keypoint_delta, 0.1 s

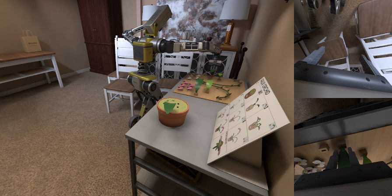R 687 425 1392, -14 96 -25, 88 0 -48, 31. L 32 198 1789, 10 99 9, -70 0 72, 110. Base. Camera 1244, 0 46 89, 100 0 0

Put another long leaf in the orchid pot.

R500489500527500485473500515 L500500500 B500500500
